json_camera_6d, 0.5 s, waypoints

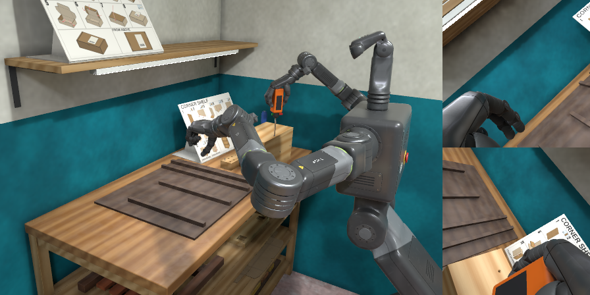R 245 -189 1667, -8 93 35, -100 -7 -4, 36, tips 5 22 122, 22 70 125, 6 75 126, -13 69 121, -28 68 109. L -74 0 1230, -33 74 58, 62 64 -45, 38, tips 15 -20 124, 24 -73 125, 6 -73 125, -10 -40 66, -21 -39 60. Base. Camera 689, 3 -94 -34
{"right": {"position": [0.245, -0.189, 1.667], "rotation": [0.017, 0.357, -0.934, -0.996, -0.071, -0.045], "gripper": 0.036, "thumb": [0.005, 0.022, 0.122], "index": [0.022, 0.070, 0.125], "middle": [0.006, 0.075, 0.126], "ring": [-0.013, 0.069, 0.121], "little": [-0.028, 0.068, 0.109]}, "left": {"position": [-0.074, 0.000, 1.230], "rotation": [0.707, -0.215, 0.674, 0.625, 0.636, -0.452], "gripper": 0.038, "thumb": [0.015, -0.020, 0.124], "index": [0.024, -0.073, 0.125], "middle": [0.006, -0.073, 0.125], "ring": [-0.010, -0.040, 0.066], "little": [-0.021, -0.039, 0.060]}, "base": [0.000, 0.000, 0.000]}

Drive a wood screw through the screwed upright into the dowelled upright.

{"right": {"position": [0.245, -0.170, 1.677], "rotation": [-0.002, 0.355, -0.935, -0.999, -0.049, -0.017], "gripper": 0.021, "thumb": [0.017, 0.048, 0.116], "index": [0.021, 0.055, 0.121], "middle": [0.004, 0.064, 0.123], "ring": [-0.012, 0.065, 0.121], "little": [-0.028, 0.068, 0.109]}, "left": {"position": [-0.075, 0.000, 1.232], "rotation": [0.707, -0.214, 0.675, 0.625, 0.635, -0.454], "gripper": 0.038, "thumb": [0.015, -0.020, 0.124], "index": [0.024, -0.074, 0.125], "middle": [0.006, -0.074, 0.125], "ring": [-0.010, -0.040, 0.067], "little": [-0.021, -0.039, 0.060]}, "base": [0.000, 0.000, 0.000]}
